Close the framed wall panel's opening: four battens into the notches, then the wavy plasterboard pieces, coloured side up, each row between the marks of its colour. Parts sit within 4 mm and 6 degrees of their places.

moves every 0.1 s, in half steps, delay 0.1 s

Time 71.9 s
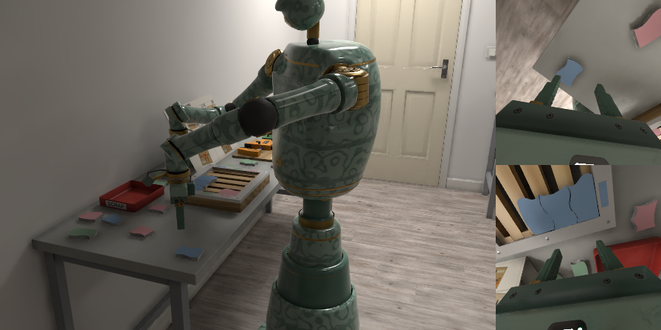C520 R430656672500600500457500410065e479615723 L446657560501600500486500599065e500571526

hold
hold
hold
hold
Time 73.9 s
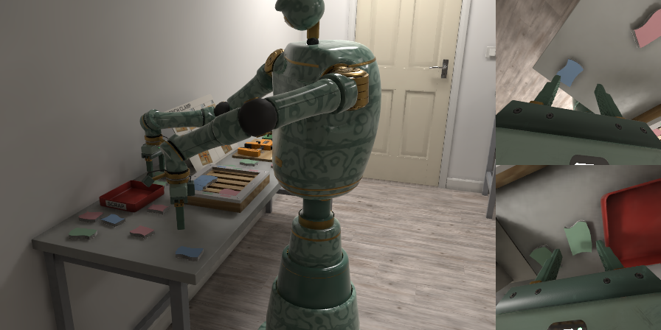C520 R403668692500600501456501410065e471612715 L445657559501600500486500599065e500571526

hold
R501498501
R501498501
hold
hold
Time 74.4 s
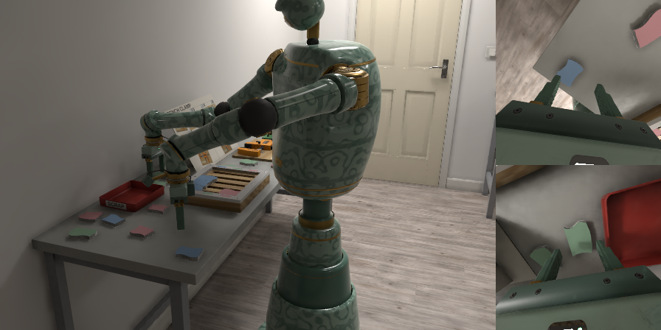C520 R403669691500600501456501410065e471612715 L446657559501600500486500599065e500571526

R500512497500498500500
R501524496
R501532496
R501532499
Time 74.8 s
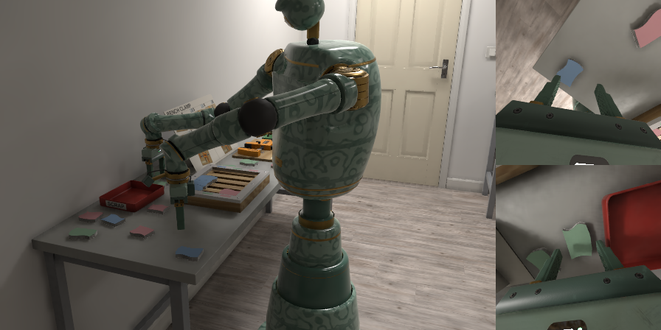C520 R403673691500600501457501410065e471613714 L446657559501600500486500599065e500571526

R500526500
R500520500
R500512500
R501508501
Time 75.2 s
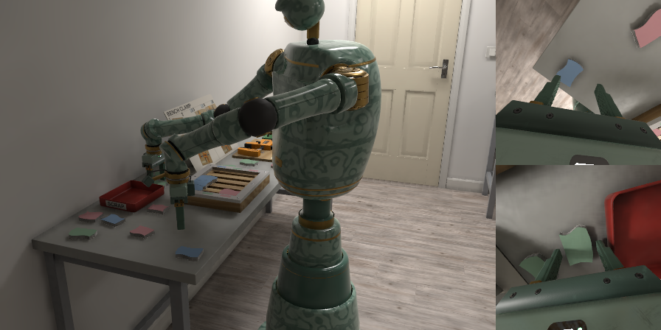C520 R403678691500600501457501410065e471614712 L446657559501600500486500599065e500571526

hold
hold
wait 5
R501498499500500500460
R501498499500500500460
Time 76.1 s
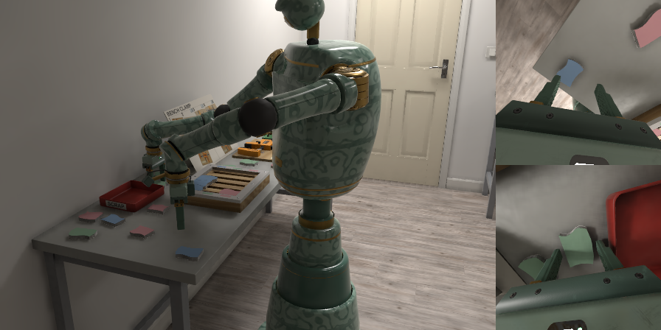C520 R403678691500600501457501410065e472614712 L446657559501600500486500599065e500571526

R501498501500500500460
R501500501500500500490
R500490500500500500490
R501472499500500500490e503502503
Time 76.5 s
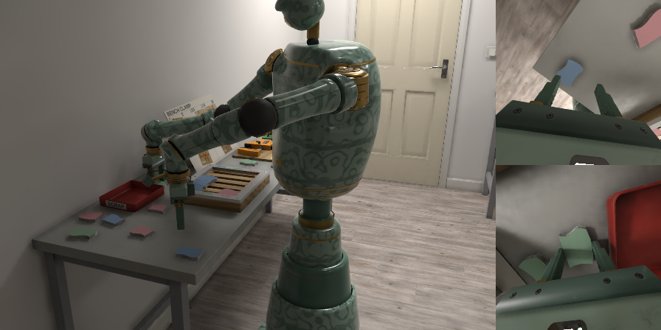C520 R403678691500600501457501410051e472614712 L446657559501600500486500599065e500571526

R506452497500506500500
R514438491500516500500
R524434484500536500500
R538440475500560500500
